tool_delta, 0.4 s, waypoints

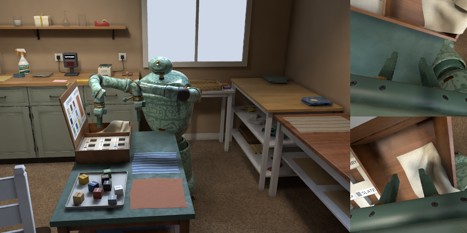R -481 733 1905, -4 100 -1, 1 1 100, 41. L -230 690 1918, 1 100 0, -15 0 99, 44. Base. Camera 834, 0 33 94, 100 -1 0

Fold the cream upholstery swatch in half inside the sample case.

R506493515501500489500 L518508507501500505500 B500500500
